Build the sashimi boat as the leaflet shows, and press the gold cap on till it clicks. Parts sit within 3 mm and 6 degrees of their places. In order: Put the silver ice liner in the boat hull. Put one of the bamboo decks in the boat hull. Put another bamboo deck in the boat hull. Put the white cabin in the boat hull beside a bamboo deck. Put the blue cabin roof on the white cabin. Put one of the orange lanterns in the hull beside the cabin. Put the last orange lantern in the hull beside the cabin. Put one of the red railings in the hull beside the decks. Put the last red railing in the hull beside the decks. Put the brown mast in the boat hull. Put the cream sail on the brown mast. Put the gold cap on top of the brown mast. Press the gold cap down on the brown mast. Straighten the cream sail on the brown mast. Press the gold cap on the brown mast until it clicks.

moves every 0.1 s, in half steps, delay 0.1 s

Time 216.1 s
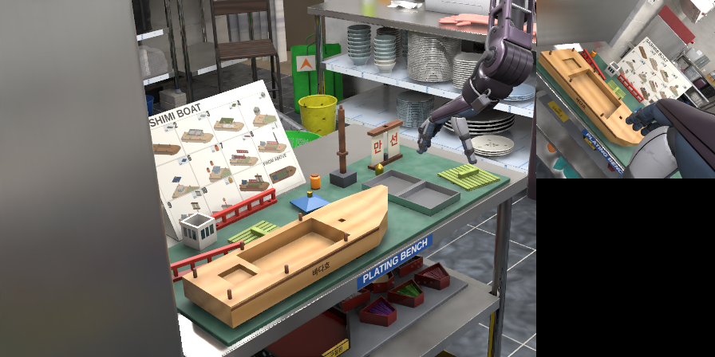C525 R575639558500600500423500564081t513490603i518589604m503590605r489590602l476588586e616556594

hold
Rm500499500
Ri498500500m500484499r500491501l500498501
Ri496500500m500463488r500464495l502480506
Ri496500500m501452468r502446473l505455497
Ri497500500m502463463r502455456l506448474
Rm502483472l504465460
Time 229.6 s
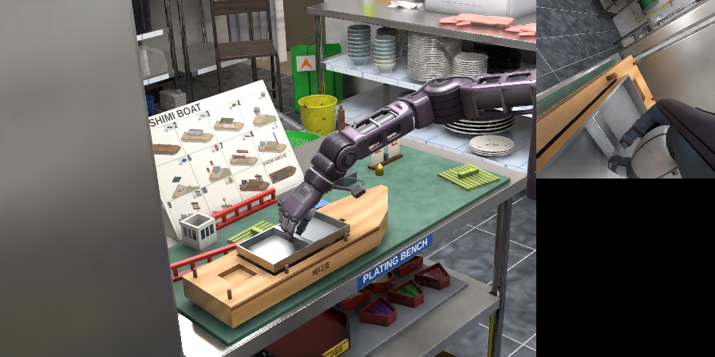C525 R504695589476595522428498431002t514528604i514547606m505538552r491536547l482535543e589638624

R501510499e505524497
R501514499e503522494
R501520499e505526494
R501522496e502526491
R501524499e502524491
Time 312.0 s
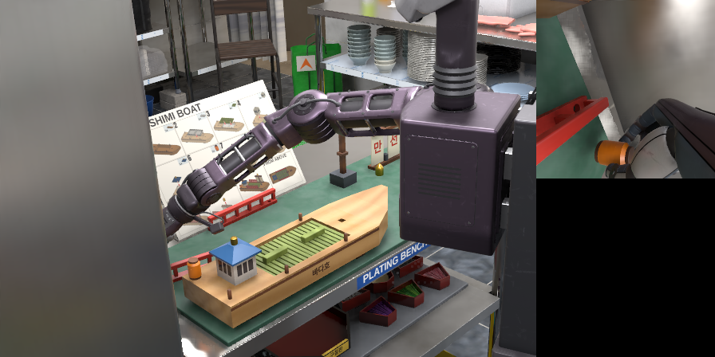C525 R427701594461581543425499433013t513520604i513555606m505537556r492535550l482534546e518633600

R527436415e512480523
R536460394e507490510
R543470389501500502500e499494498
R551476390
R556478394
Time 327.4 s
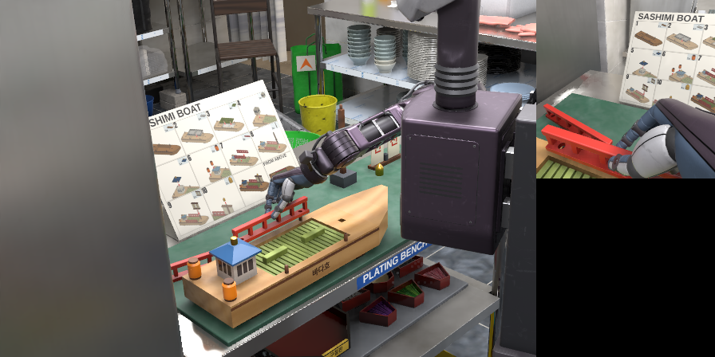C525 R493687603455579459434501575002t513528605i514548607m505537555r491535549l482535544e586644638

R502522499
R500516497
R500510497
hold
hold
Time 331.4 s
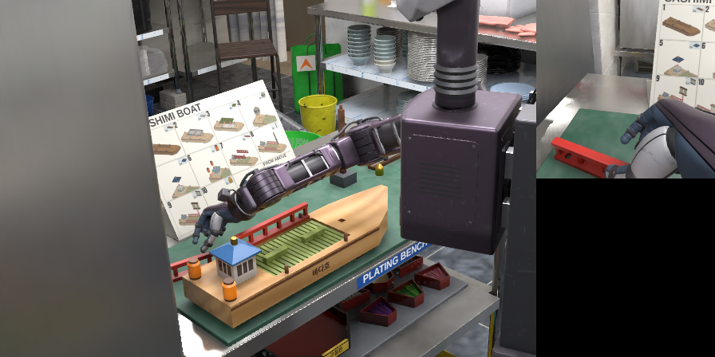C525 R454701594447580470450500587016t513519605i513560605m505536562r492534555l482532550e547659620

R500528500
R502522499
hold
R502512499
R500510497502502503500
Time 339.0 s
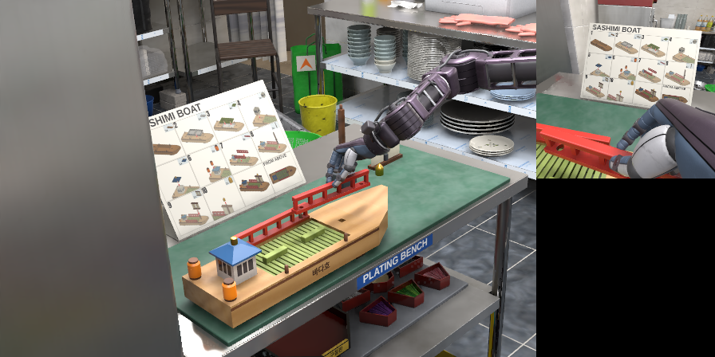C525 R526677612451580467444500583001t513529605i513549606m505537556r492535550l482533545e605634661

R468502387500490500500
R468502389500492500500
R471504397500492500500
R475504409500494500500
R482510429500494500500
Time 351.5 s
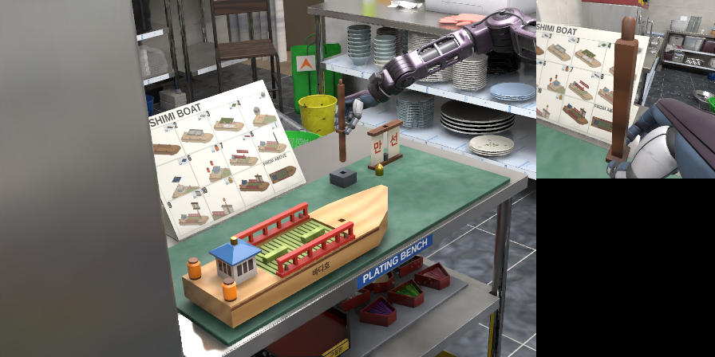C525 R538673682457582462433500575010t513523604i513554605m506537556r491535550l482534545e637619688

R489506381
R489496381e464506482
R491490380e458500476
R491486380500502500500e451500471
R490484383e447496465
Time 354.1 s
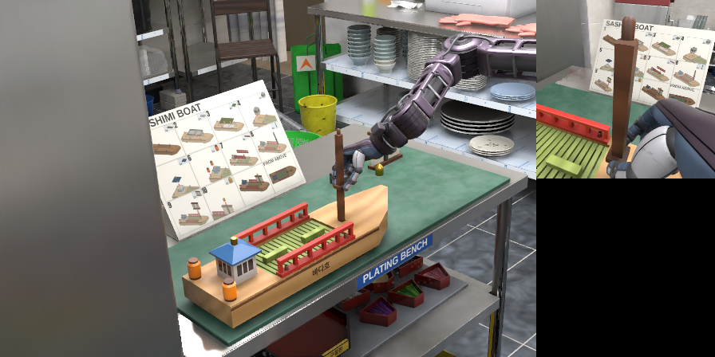C525 R531679615456582463435500576010t513523604i513554605m506537556r491535550l482534545e607627664

R500522497
R500524497
R500524497t502507499l500500499
R500524497
R500522497e496508495
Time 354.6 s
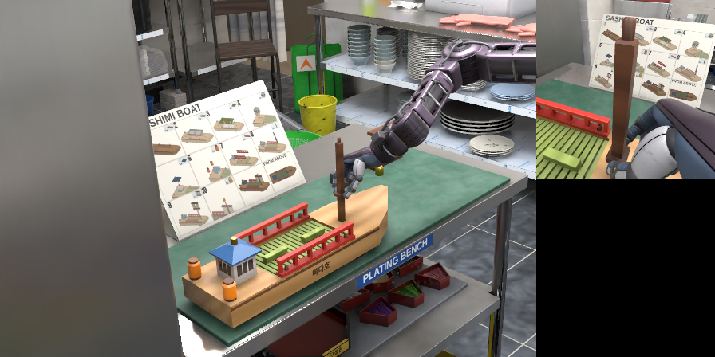C525 R531684615456582463435500576010t513523604i513554605m506537556r491535550l482534545e607630664

R500514497
R500506497
R502502499
hold
hold
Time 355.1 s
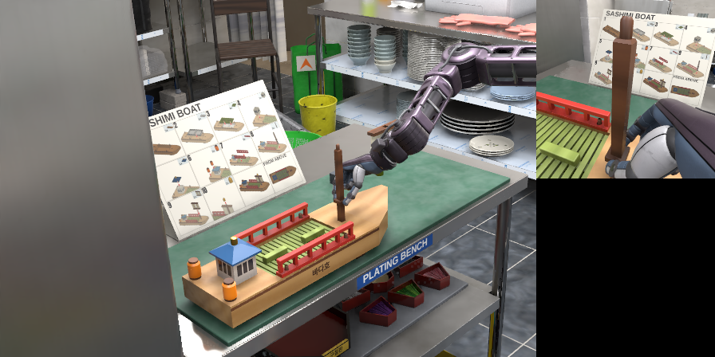C525 R531687615456582463435500576010t514523605i513554605m506537556r491535550l482534545e606631663

hold
hold
Rt499506498
Rt499503499i500497499
Rt501500500i500499500
Rt501498500i500502500
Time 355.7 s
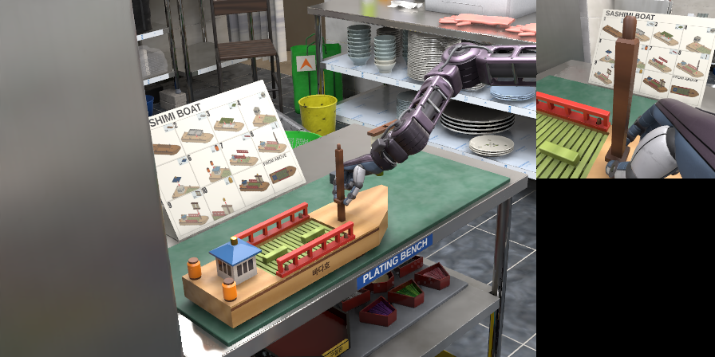C525 R531687615456582463435500576010t514523604i513554605m506537556r491535550l482534545e606631663

Rt500496500i500504500
Rt499490500i500512500m500500502r500500501l500500501
Rm500500504r500499502l500500502
Rt499494500m500500505r500499504l500500503
Ri500502500r500499504
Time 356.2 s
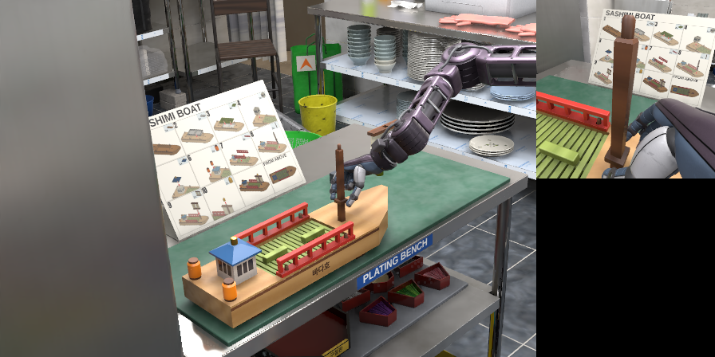C525 R531687615456582463435500576026t513513605i513566606m506537559r491534552l481534547e606631663

Rt499500500m500500503
Rr500500502l500500501
Rl500500501
hold
R510494503
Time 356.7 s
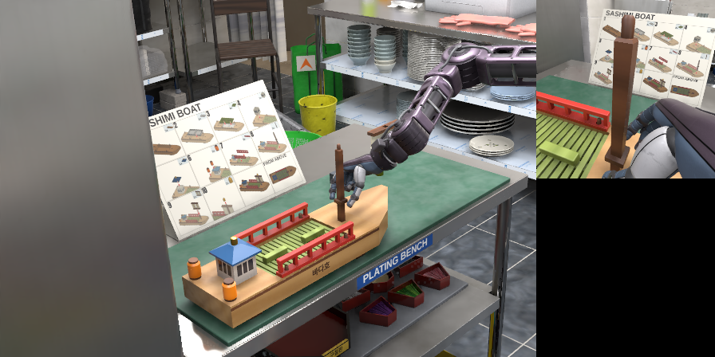C525 R531687615456582463435500576026t513513605i513566606m506537562r491534555l481534548e606631663

R525488517l501500501
R537484540
R544482567e554482560
R544484587l500499500e566478566
R539486600500500497500e574476567
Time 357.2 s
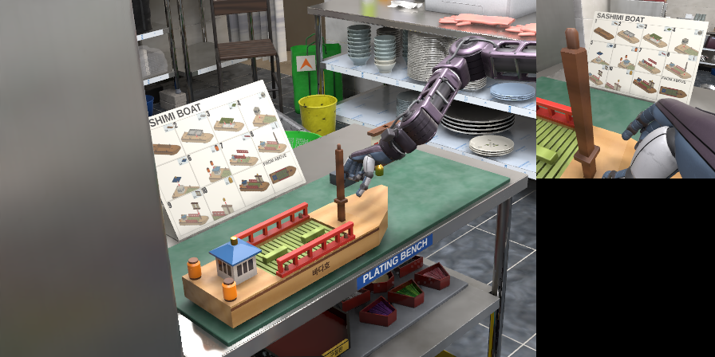C525 R538684624456582463435500576026t513513605i513566606m506537562r491534555l482534549e612630670

R536490605502498496500l500499500e579478563
R534486607l500500501e578474555
R537486607e578472549
R537488607503500498500
R537488607
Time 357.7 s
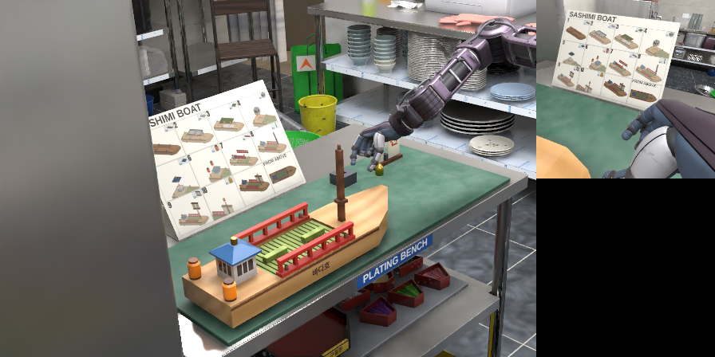C525 R547682651458583463435500576026t513513605i513565606m506537562r491534555l482533550e631624685

R534488607503500498500
R535488608503498498500e572478524
R535486608e562472516
R535486608503500498500
R535486608503500498500
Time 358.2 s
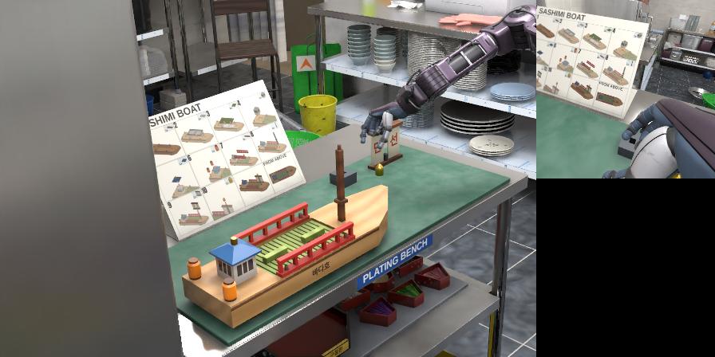C525 R556679677460584465434500575026t513513605i513565606m506537562r491534555l482533550e648619692

R536488605e546492508
R535488608503500498500e548502507
R535488608e539510506
R537490607503498498500e531516505
R532492598
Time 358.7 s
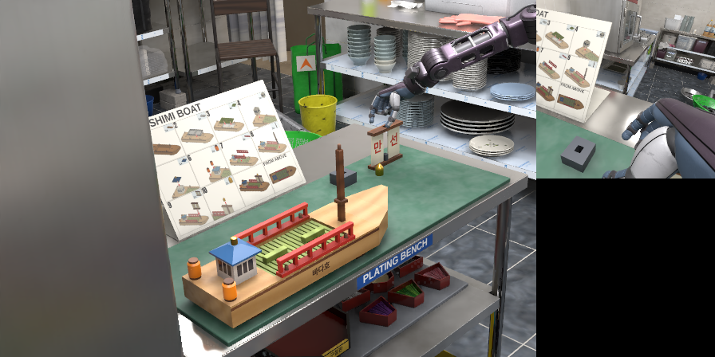C525 R564676704461586466434500575026t513513605i513565606m506537562r491534555l482533550e659617693

R530498585
R523508565502500499500
R516518545
R509518526
R503510510
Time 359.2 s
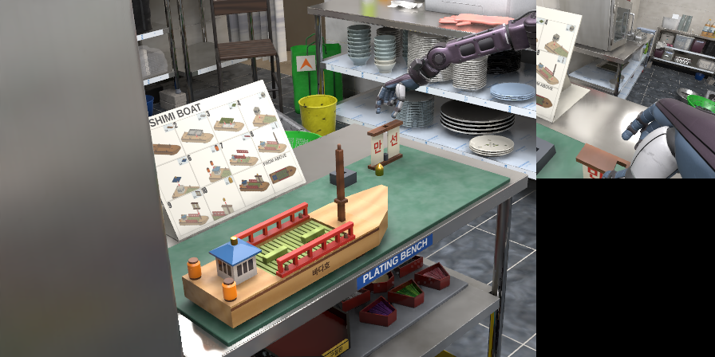C525 R570678722462586466433500574026t513513605i513565606m506537562r491534555l482533550e662622694

hold
hold
hold
R500516497
R500532497502500499500
R499540496
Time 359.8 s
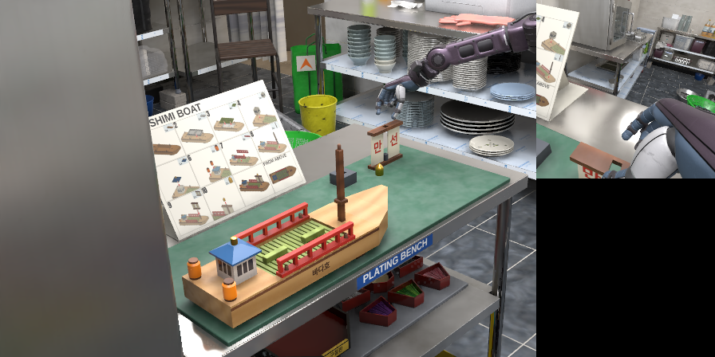C525 R570680723462586466433500574026t513513605i513565606m506537562r491534555l482533550e661623694

R499534496
R499526496
R500520497
R500510497
hold
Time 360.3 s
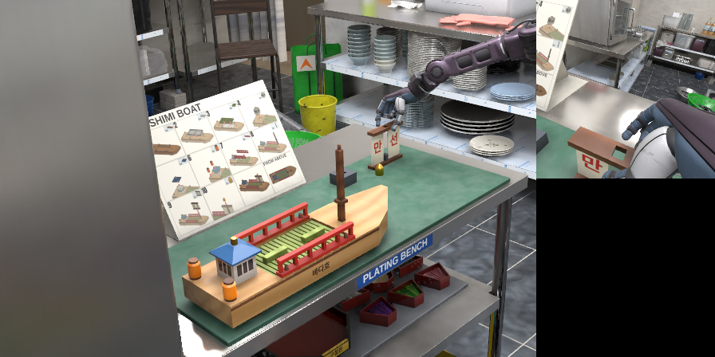C525 R570688723463587467433500574026t513513605i513565606m506537562r491534555l482533550e660627694

hold
hold
Rt500506500i500494500
hold
Ri500494500
Rt500505500i500494500
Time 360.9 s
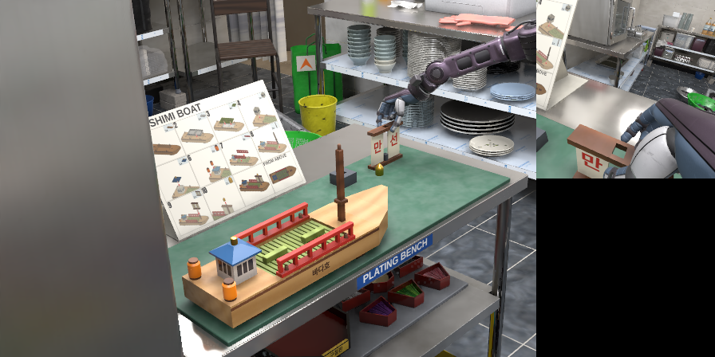C525 R570689723463587467433500574019t513517605i513561606m506537562r491534555l482533550e659627694

Rt500505500i500494500
Rt500505500i500494500
Rt500505500i500494500
Rt500503499i500496499
Rt500507498i501492497m500500498r500500498l501500498
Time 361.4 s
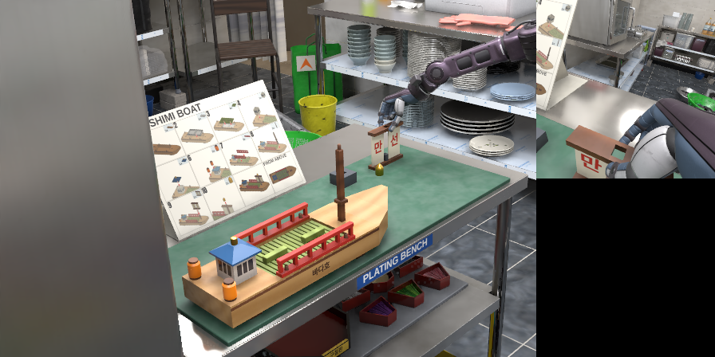C525 R570688723463587467433500574012t513522605i513555606m506537562r491534555l482533550e659627694

Rm500500497
Rt501510498i502491498r500500497
Ri501492498m500500497l500500498
Rt501509498r500500498
hold
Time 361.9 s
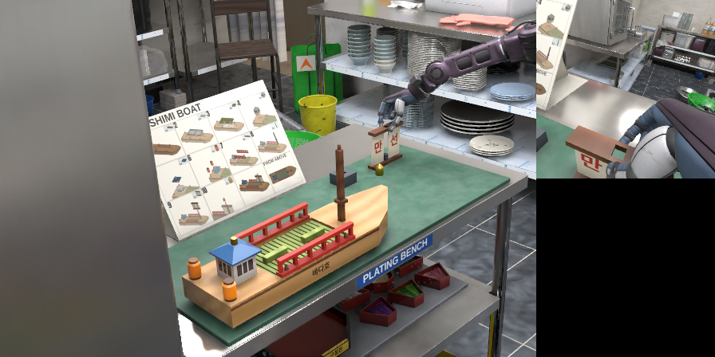C525 R570689723463587467433500574011t513522605i513554606m506537558r491534552l482533547e659627694

Ri501491498m500500497r500500498l501501498
R500496497
R500478497
R501454494r500501499l500500499
R498428487
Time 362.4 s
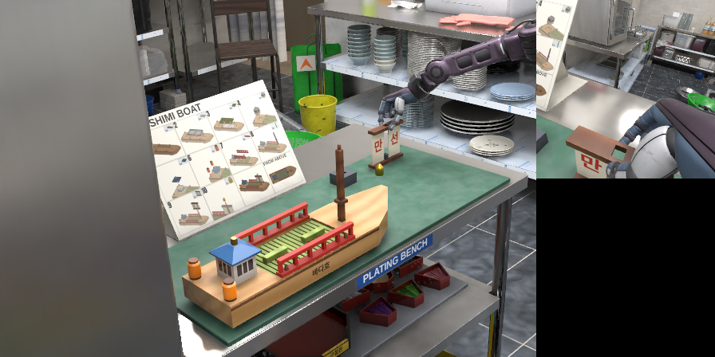C525 R570686723463587467433500574011t513522605i513554606m506537556r492534550l482534545e660627694

R493416473e514450499
R481422444
R471438414r500501499
R466452396
R464452395
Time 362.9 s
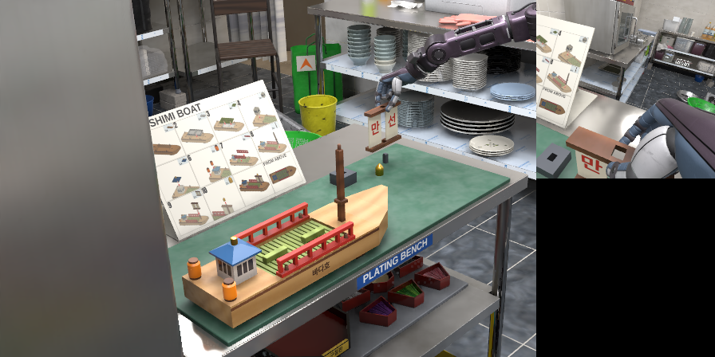C525 R565669709463587467433499574011t513522605i513554606m506537556r492535549l482534545e662615694

R464450397497500500500
R464450397e471468491
R466448396
R467448398
R468446399
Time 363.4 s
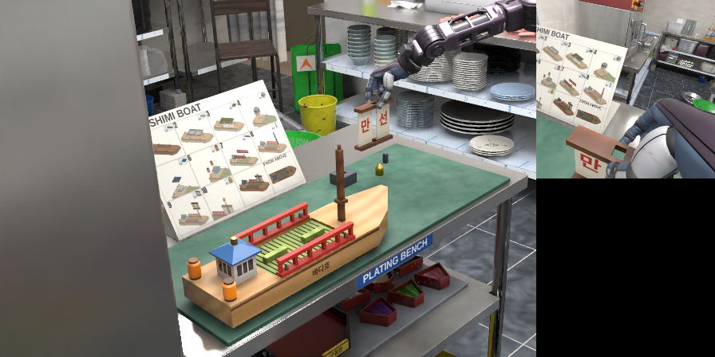C525 R557658687463587467433500575011t513522605i513554606m506537556r492535549l482534545e657609692

R468446399499502498500
R468444399e448458476
R467444398e446452470
R468444399e445452466
R468444399e444456462
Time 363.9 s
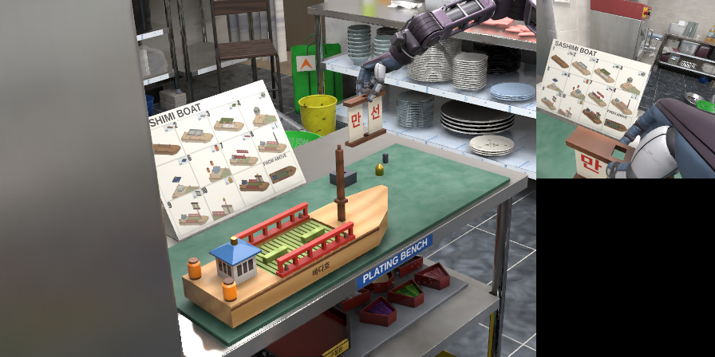C525 R549644661463587467434501575011t513522605i513554606m506537556r492535549l482534545e642598685

R468444402e442458456
R468444402e442458451
R465444402e442458446
R464444400e442458438
R465446402499500498500
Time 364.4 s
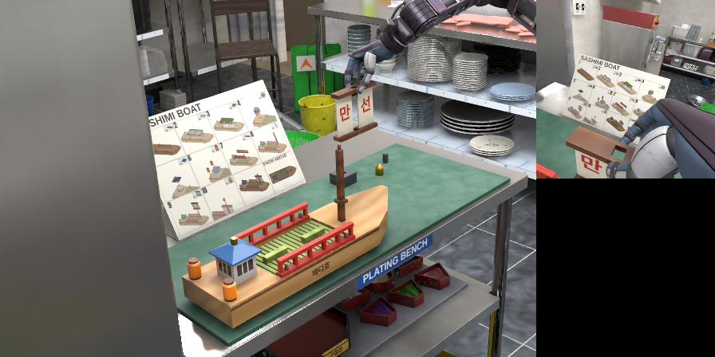C525 R541632640463587467434501575011t513522605i513554606m506537556r492535549l482534545e631589676

R465444402
R467450408
R469460418
R476486438
R485514459e476498468
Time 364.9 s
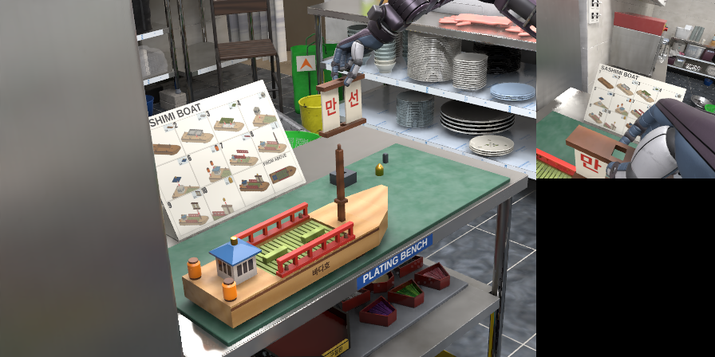C525 R533620618464587466434502575011t513522605i513554606m506537556r492535549l482534545e618582660

R493532480
R498530491
R502520496
hold
R502500499500502500500
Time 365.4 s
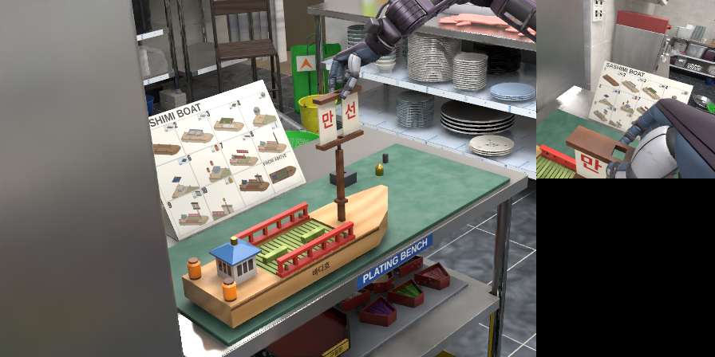C525 R531626615464587466434502575011t513522605i513554606m506537556r492535549l482534545e614583656

hold
hold
R502502496502500503500
R502504496504502505500
hold
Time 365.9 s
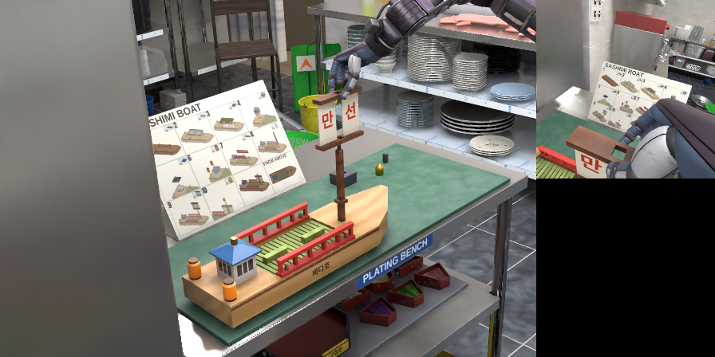C525 R531626615463587467435501576011t513522605i513554606m506537556r492535549l482534545e614583656

R500502497
R502506499
R502510499
R502512499
R500512497
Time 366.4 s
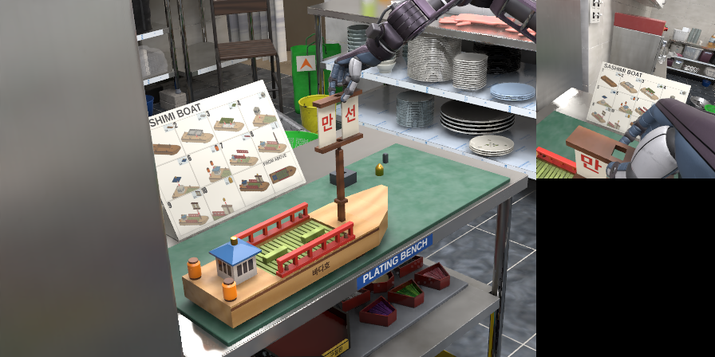C525 R531628615461586468436500576011t513522605i513554606m506537556r492535549l482534545e614583656

R500520497
R500528497
R500530497
R500524497
R502514496
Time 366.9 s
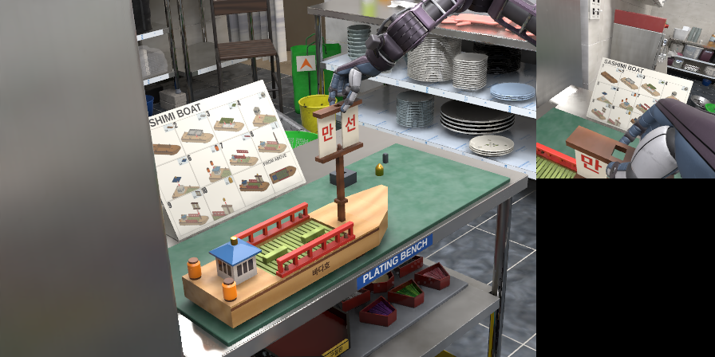C525 R531634615461586468436500577011t513522605i513554606m506537556r492535549l482534545e613586657

R502506496
hold
hold
hold
R502516499501500502500t500508498
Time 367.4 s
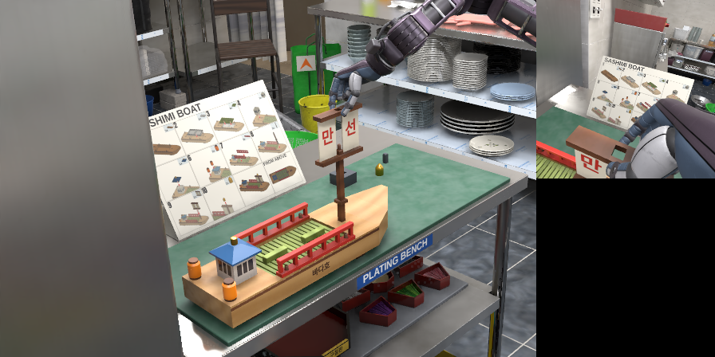C525 R531635615461586468436500576011t513522605i513554606m506537556r492535549l482534545e612587657

R503534498e493510500
R502546499e490516500
R500546497
R500546497
R502546496
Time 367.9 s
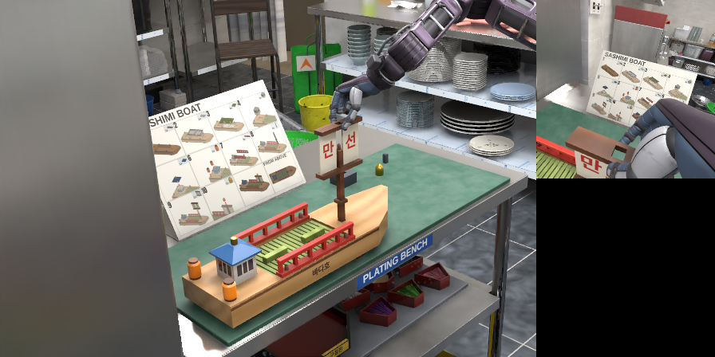C525 R531644615461586468436499576011t512522605i513554606m506537556r492535549l482534545e611590657

R500546497
R502546499
R502544499
R502542496e489522498
R502534496e492512496
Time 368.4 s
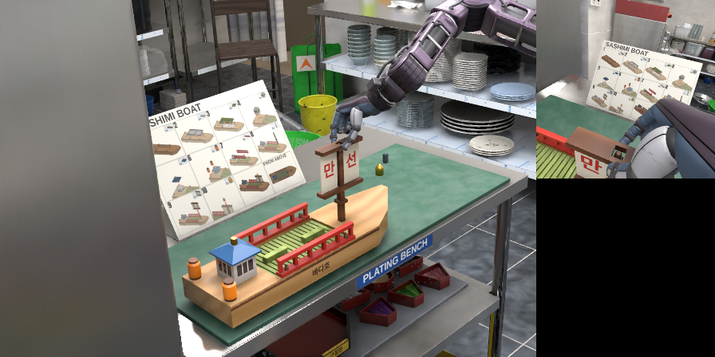C525 R531655615461586468436499576011t512522605i513554606m506537556r492535549l482534545e608597658

R502526496e493512498
R500516497e496512501
R502510499e498506501
Re500502500
hold
